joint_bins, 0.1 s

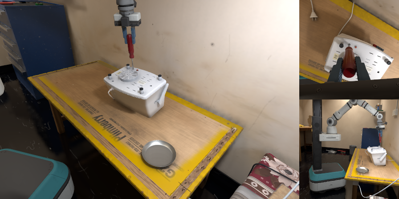R joints 41 43 82 2 48 135, 556 -429 322, 12 -7 -99, 3 -100 7, 26. Torso joints 368. Base. Camera -262 -711 528, 83 18 -52, 23 -97 4

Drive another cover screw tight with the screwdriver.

128 128 128 128 127 166 0 128 128 128 128
